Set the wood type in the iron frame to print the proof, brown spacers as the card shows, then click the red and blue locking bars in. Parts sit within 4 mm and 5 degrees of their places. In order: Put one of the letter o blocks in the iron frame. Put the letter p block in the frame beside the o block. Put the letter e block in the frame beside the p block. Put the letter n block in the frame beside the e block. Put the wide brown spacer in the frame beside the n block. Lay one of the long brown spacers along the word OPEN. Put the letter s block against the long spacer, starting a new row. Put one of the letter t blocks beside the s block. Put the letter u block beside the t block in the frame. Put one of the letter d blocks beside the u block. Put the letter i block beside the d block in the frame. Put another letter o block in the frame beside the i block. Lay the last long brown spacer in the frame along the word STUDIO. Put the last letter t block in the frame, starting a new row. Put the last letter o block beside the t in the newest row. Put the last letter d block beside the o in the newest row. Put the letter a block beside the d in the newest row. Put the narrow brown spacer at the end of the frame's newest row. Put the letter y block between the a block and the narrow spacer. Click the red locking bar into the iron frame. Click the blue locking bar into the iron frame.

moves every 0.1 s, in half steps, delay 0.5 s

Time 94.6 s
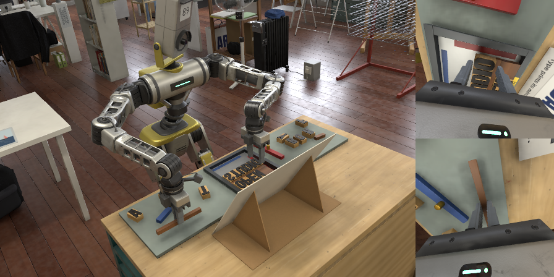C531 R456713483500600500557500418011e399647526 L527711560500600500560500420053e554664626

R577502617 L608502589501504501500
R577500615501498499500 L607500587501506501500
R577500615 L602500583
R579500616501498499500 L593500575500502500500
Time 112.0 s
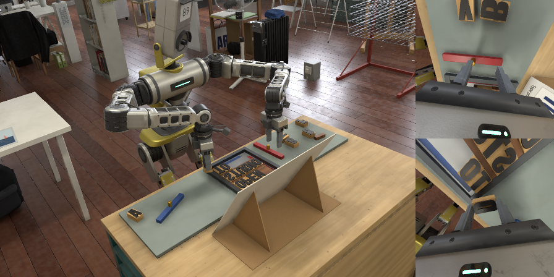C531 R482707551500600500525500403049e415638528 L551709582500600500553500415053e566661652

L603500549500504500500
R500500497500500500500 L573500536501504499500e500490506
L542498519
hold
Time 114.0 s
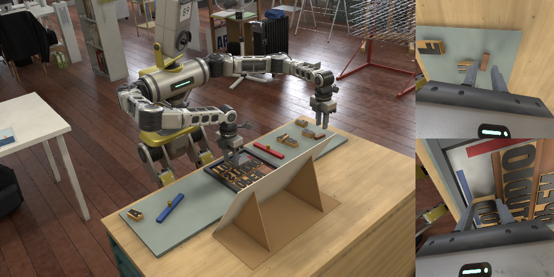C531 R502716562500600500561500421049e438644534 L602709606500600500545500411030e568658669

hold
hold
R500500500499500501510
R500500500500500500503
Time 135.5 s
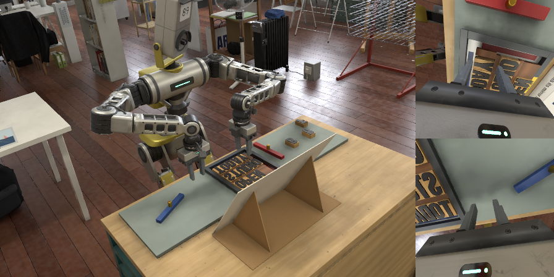C531 R470710537500600501420500440035e401638527 L518709572501600500560500420053e558664631

R610500584 L601498567501496499500
R610502584 L578500551
R607506582 L550500531
R601512576 L524500516
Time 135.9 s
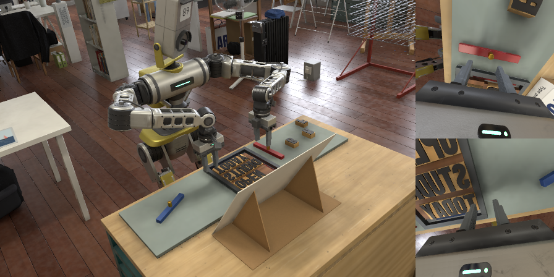C531 R486709548500600501420500440035e419637529 L540709586500600500562500422053e566662653

R578518559
R549516535
R524510516
R509506505
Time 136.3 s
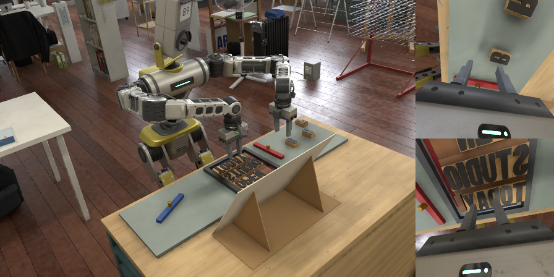C531 R510709566499600501420500440035e445638539 L561709600500600500564500423053e568660672

R503502500
hold
hold
hold
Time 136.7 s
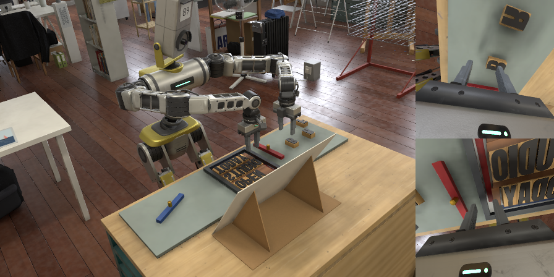C531 R526712580499600501420500440035e461643552 L565709602500600500564500423053e568659674

R500508500499500499500 L500500500500500500474
R500516500
R500524500
R500528500
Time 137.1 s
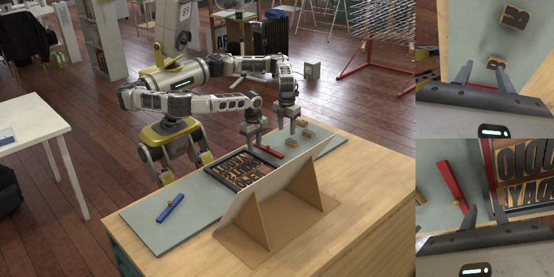C531 R528713580500600501420500440035e462643553 L564709602501600501564500423053e568659674

R499520499
R496510496
R493502493
R490500493
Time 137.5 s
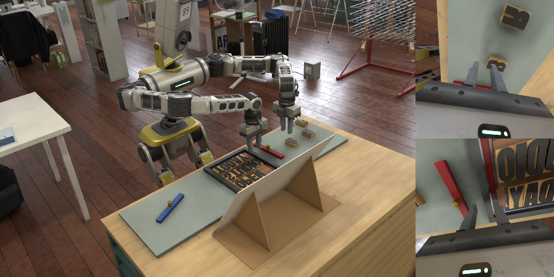C531 R528715580500600500420500440035e462644553 L564709602501600501564500423027e568659674

R493500493
R496500496
hold
R500500500
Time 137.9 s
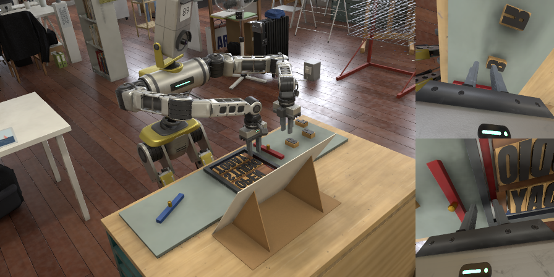C531 R527718580500600500420500440035e462646553 L564709602501600501564500423027e568659674

R501500501
R503500503
hold
hold
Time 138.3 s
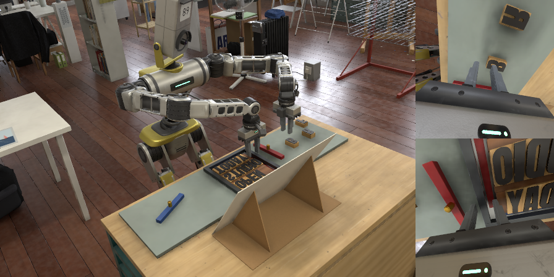C531 R526718579500600500420500440035e461646551 L564709602501600501564500423027e568659674

hold
R500488500
R500472500
R500458500
R497454497
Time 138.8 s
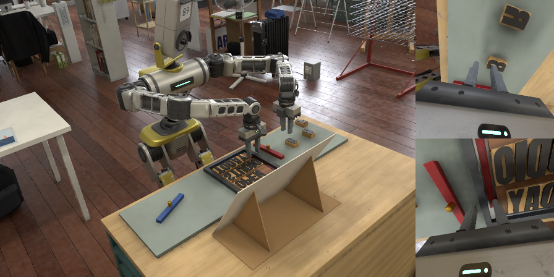C531 R526718579500600500420500440035e461646552 L564709602501600501564500423027e568659674

R482468484499498501500
R463486467500494500500 L499500499
R436498440500490500500 L485500487
R412500419500486500500 L466500472
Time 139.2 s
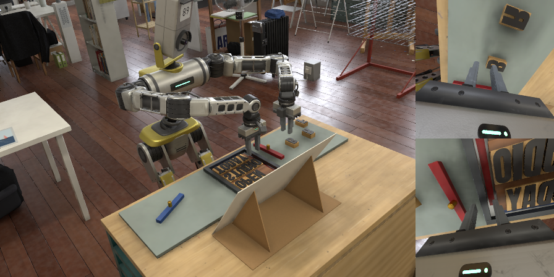C531 R526715579500600500420500440035e461644552 L564709602501600501564500423027e568659674

R400500408500486500500 L436500451
R397500408501486501500e389488441 L416500435e497504422
R396500407500484503500 L417500437
R396500407499484501500 L434500451
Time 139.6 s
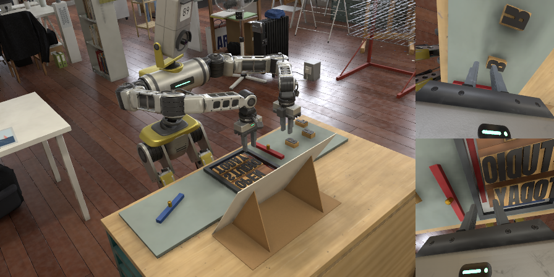C531 R521709574501600500422500437035e457640548 L564709602501600500564500423027e568659674

R396500407499484501500 L462500471
R398500407500484500500 L484500488
R398500407501486501500
R396500407500486503500
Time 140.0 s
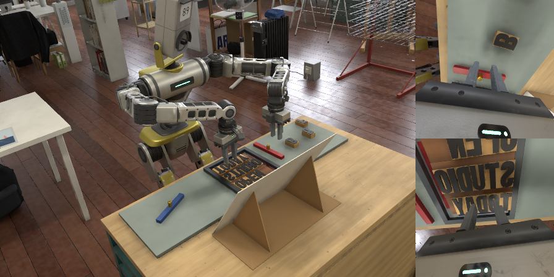C531 R499709555501600500429501429035e435638534 L550709591501600501564500423027e567661662

R396500407499484501500e400508510
R400500408499484501500e407504517
R409500416500486500500
R422500431500488500500
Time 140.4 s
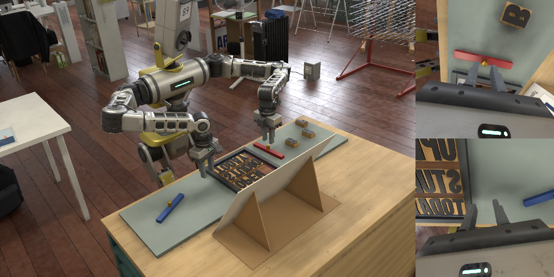C531 R477709535501600500438500421035e409639527 L543709585501600501564500423027e566661653

R449500455499492501500
R476500476
R492500491
hold
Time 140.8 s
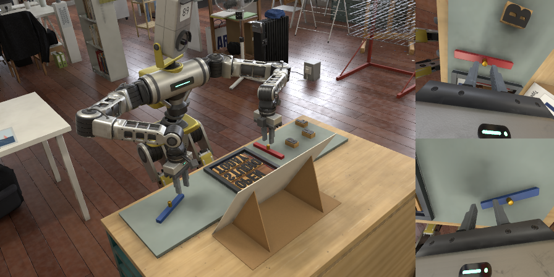C531 R455709515500600500447500415035e387641529 L542709586501600501564500423027e566662653

hold
hold
R501500501500500500491 L499510499499500501500
L499520499
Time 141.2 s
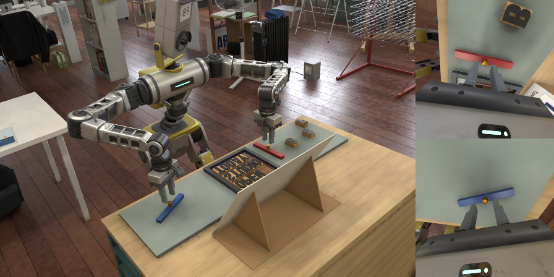C531 R445709506500600500451500413035e378643532 L543709586501600500564500423027e566662653

R500500500 L500532500
L500540500
L499532499
L499518499
L501508499
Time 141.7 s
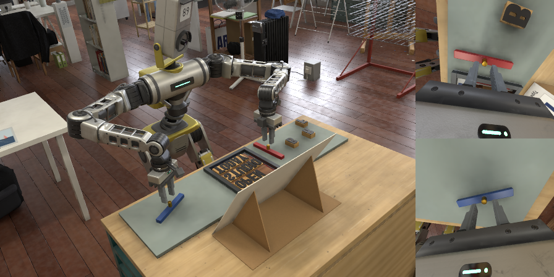C531 R445709506500600500451500413026e378643532 L542709585500600500564500423027e566662653

hold
hold
hold
L500498500500500500482
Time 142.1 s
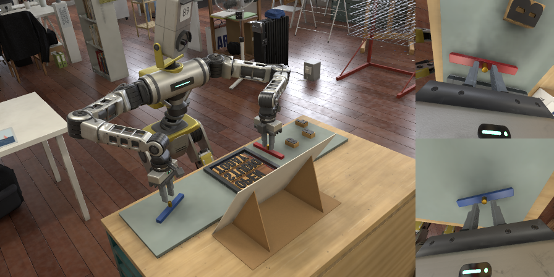C531 R445709506500600500451500413026e378643532 L542717585500600500564500423027e566665653

hold
hold
L500500500
L500492500
L500480500500500500494
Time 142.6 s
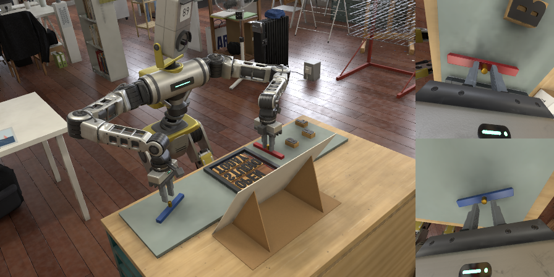C531 R445709506500600500451500413026e378643532 L542718585500600500564500423027e566666654

L499464499
L497450495
L484454475
L470472446500502500500e487484440
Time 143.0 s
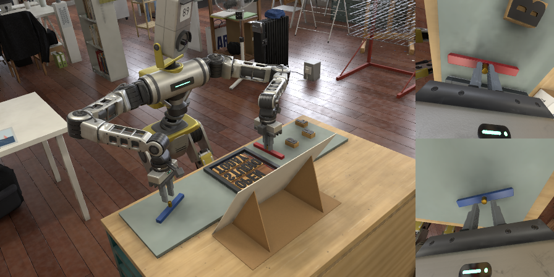C531 R445709506500600500451500413026e378643532 L542717585500600500564500423013e566666654

L454490419500504500500e474492415
L445502403500506500500e460498400
L448508411e457502410
L464510438497504500500e468502442
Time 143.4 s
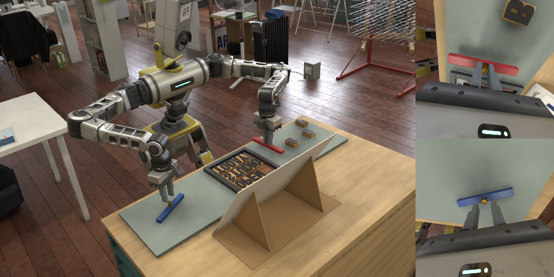C531 R445709506500600500451500413026e378643532 L542709584500600500564500423013e566663653

L481508467497502500500
L494504486
hold
hold
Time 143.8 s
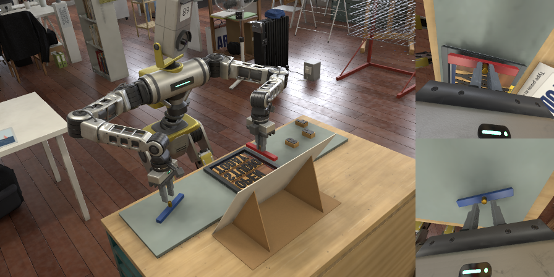C531 R445709506500600499451500413026e378642532 L532708567500600501561501421013e560661636

hold
L510500509
L519502517501500499500
L522506520
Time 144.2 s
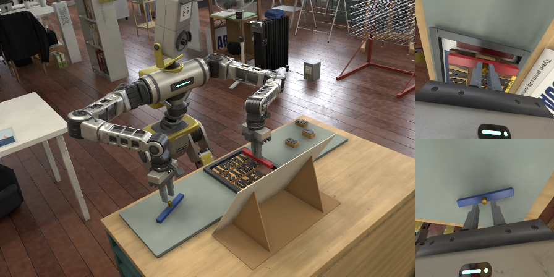C531 R445709506500600500451500413026e378643532 L528709560500600500561500420013e555661627

L519512517
L512514511
L504514504
L496508496
L491502492
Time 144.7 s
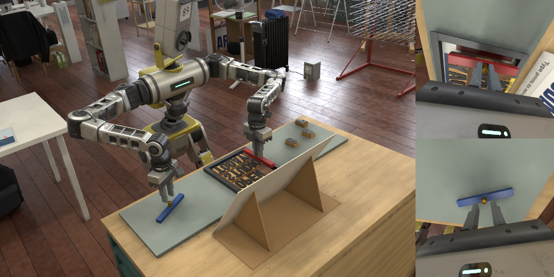C531 R445709506500600500451500413026e378643532 L530709562500600500561500420013e557662629

hold
hold
L501500501
L503500503
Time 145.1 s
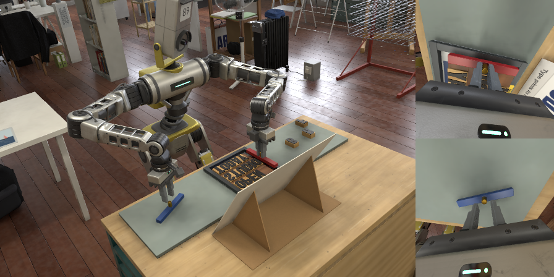C531 R445709506500600500451500413026e378643532 L533712565500600500561500420013e558663632

L503504503
L501508501
L500514500
L500518500
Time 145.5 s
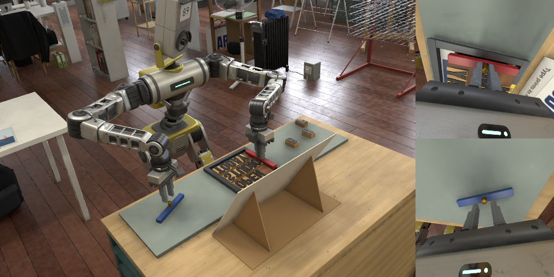C531 R445709506500600500451500413026e378643532 L532712564500600500561500420013e557663631

L500522500
L500524500
L500526500
L499534501
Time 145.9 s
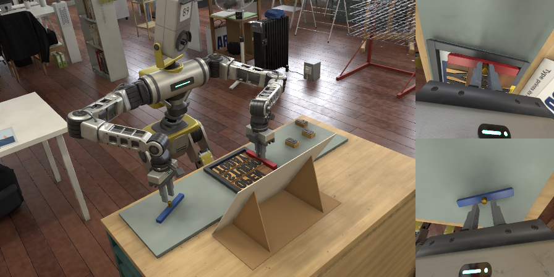C531 R445709506500600500451500413026e378643532 L532713564500600500561500420013e558664631

hold
L500532503
hold
hold
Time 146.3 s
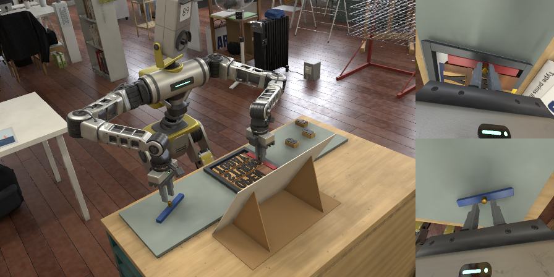C531 R445709507500600499451500413026e378642532 L532716564500600500561500420013e557665631

R504500498 L500522503
R505500497501500501500 L500512503
R505500497 L499504501
R503502500 L499496501
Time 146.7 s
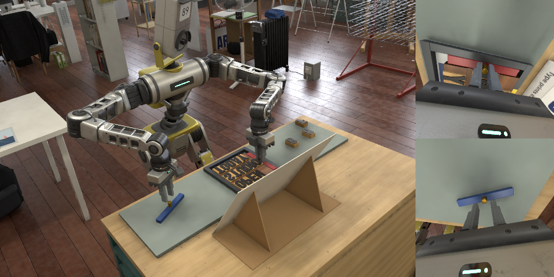C531 R445709507500600499451500413026e378643532 L532717564500600500561500421013e557666631

R500508500 L499494501
R499518501
R499530501
R499540501
R500532500
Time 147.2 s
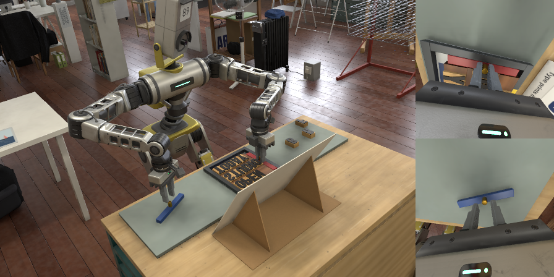C531 R446709506500600500451500413026e379643531 L532717564500600500561500421013e557666631

R500518500
R500506500
hold
hold
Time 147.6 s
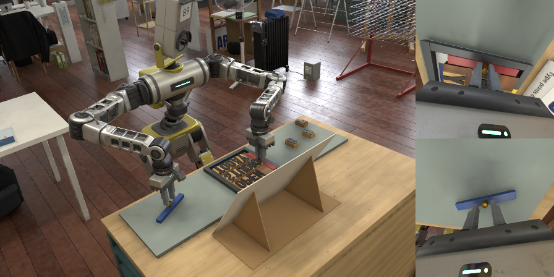C531 R446714506500600500451500413026e379644531 L532717564500600500561500421013e557666632

R499500501500500500482 L500494503500502500540
L500494503500502500540
L500496500500500500540
L499500499501500501540
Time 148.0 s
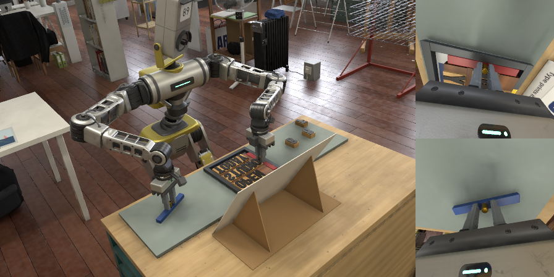C531 R446717506500600500451500413026e380645531 L532717564500600500561500421013e557666632

L500500500501500501540
R500500500500500500494 L500500500500500500512
R500498500
R500488500 L500490500
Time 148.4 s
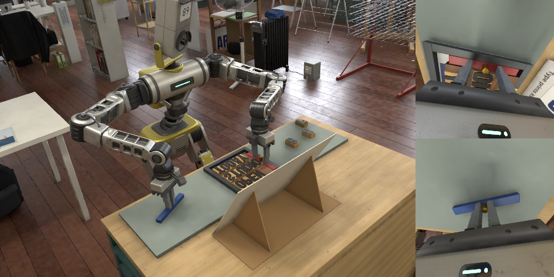C531 R446717507500600500451500413013e380645531 L532716564500600500560500420053e558665632

R500472500 L501476501
R503454503 L501466501
R509448511 L505462507
R526464537500506500500e511478499 L516450530e517472526
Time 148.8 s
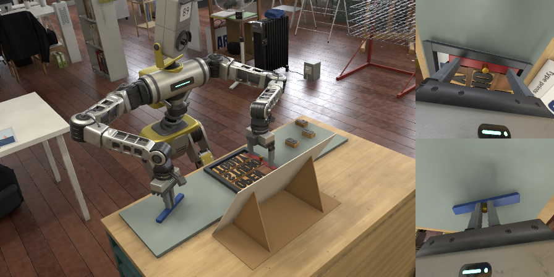C531 R446717507500600500451500413013e380645531 L532716564500600500560500420104e557665632

R548482564500512500500 L532436558e530464551
R566492588500516500500 L550412588e537458579
R577498606500518500500 L560394607e540438603
R581500613500520500500 L560392610e527420608
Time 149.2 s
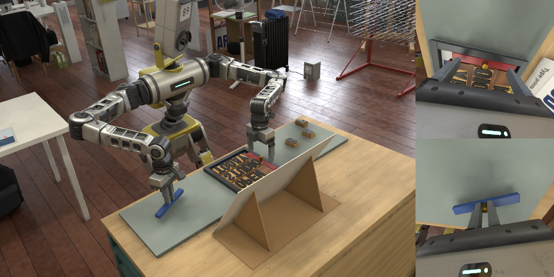C531 R446710507500600500451500413013e379644531 L532710564500600500560500420104e558663631

R581500613501520499500 L552406598e516436600
R581500613501520499500 L533436565e505462563
R581498613501520499500 L519466533e500478530
R581500613501520501500 L508490512503500500500
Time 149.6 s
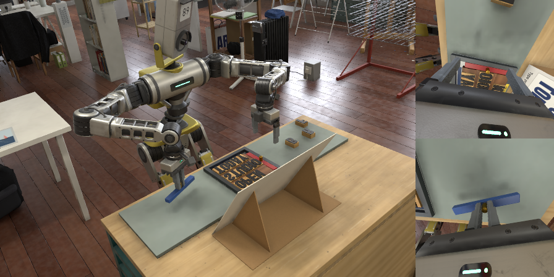C531 R457707522500600500443500418013e385640530 L540694578500600499560500420104e563656642

R581500610501520499500
R572506599501518499500
R558510582501516499500
R537510552500510500500
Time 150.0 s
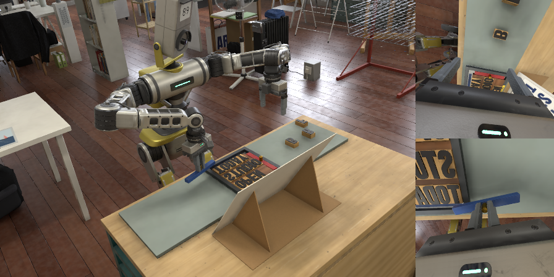C531 R475707546500600500432500427013e404636528 L550677596500600499560499420104e568644662

R518504524500504500500 L500500500
R507502507
hold
hold
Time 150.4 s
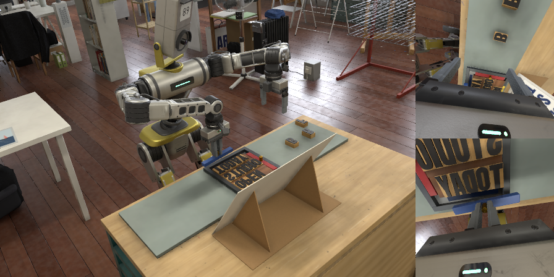C531 R491708569500600500423500437013e429635532 L550677597500600500560500420104e568642663

R499498499
R500498497
R505498491
R511500485499502499500
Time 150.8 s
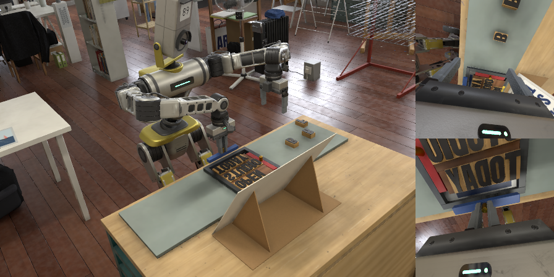C531 R495709574500600500421500439013e437636535 L550677596500600500560500420104e568642663

R512506484
R510512482
R507514490
R504514496
R504508496
